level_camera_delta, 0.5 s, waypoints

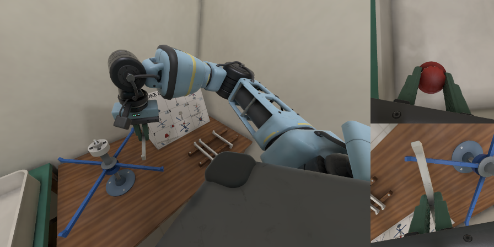R -136 281 293, -5 100 6, -97 -4 -24, 9. L -598 362 -127, -17 91 38, 92 1 39, 34. Base. Head -50 38. Camera 1297, 0 61 79, 100 0 0

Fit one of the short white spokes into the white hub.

R434471454487450489491 L500500500500500500488 B500500500
